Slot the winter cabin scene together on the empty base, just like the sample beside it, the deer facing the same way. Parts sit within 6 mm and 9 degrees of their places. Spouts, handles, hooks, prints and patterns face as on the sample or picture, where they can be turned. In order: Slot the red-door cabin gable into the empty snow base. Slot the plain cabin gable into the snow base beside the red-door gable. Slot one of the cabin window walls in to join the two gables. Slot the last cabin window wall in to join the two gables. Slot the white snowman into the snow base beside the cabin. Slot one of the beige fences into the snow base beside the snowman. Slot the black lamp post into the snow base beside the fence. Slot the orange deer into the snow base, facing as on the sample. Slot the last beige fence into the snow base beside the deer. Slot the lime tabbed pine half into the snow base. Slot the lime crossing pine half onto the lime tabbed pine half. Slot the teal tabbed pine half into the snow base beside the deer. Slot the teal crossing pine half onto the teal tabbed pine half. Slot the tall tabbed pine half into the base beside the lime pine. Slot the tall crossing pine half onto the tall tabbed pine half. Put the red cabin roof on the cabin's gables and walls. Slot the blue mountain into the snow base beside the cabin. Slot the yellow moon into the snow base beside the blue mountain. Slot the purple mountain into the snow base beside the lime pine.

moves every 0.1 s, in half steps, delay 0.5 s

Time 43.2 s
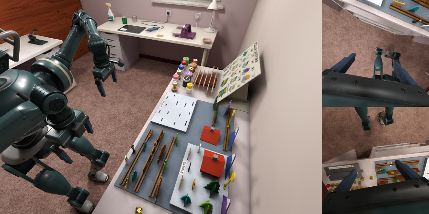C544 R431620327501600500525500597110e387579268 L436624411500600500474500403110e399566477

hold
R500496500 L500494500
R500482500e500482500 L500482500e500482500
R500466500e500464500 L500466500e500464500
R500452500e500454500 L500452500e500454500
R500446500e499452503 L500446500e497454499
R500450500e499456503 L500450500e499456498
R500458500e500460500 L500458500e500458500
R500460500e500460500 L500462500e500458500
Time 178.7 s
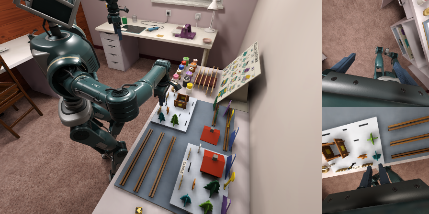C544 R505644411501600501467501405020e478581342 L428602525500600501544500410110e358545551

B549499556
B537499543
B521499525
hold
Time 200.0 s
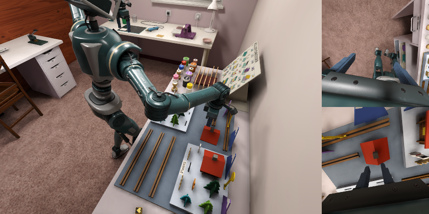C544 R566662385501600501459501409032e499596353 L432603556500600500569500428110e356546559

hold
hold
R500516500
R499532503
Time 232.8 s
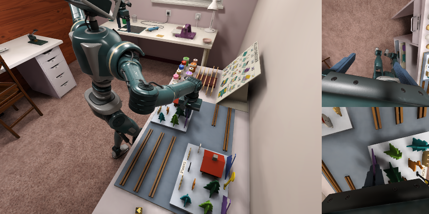C544 R537663399501600501407500536003e487583348 L432603556500600500569500428110e356546558

hold
R502510499
R502502499500500500516
hold
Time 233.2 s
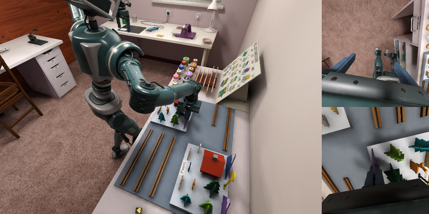C544 R537665399501600501407501536003e488583349 L432603556500600500569500428110e356546559

R500500500
hold
hold
hold
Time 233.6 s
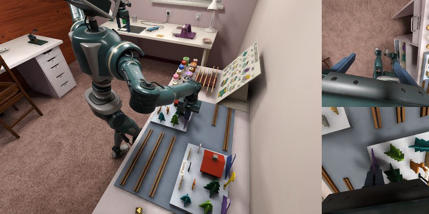C544 R537665399501600501407500536004e488583349 L432603556500600500569500428110e356546559

R500480500
R500458500
R500432500e481498495
R501412502498500501540e482502494
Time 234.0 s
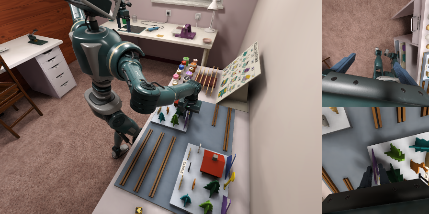C544 R537665399501600501407500536019e488583349 L432603556500600500569500428110e356546558

R503400505498500501540e487504494
R505400511500500500540e500504500
R509408523500500500540e520504506
R513422537498500501540e543504513
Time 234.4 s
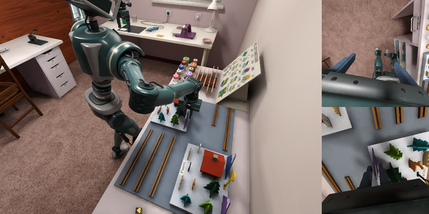C544 R537659399501600501407500536019e485582348 L432603556500600500569500428110e356546558

R516450542498500501540e549506515
R516476537500500500540e545510517
R509494523500500500540e528508511
R504498510500500500534e509498504
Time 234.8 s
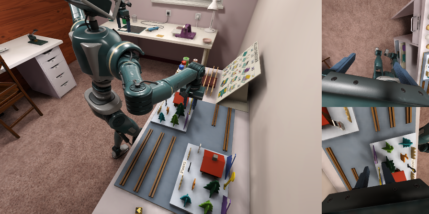C544 R537639401501600501407501536044e485583348 L432603556500600500569500428110e356546558

Re500496500
hold
hold
hold
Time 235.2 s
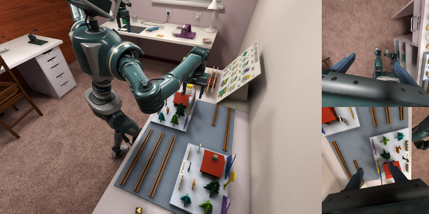C544 R540630408501600500407501536080e493585351 L432603556500600500569500428110e356546558

hold
hold
hold
hold
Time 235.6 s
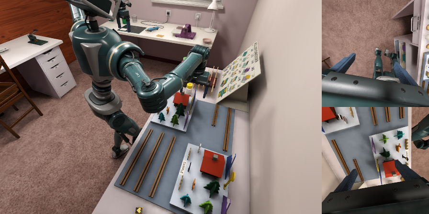C544 R540629409501600500407501536110e494584351 L432603556500600500569500428110e356546558

hold
hold
hold
hold
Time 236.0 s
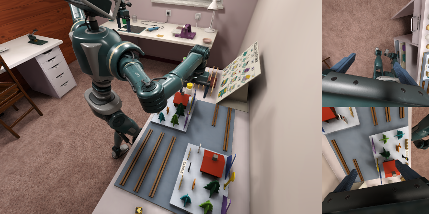C544 R540630409501600500407501536110e494584351 L432603556500600500569500428110e356546558

hold
hold
hold
hold
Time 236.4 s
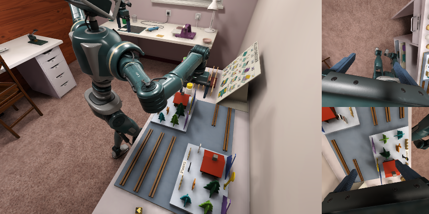C544 R540630409501600500407501536110e494584351 L432603556500600500569500428110e356546558

done
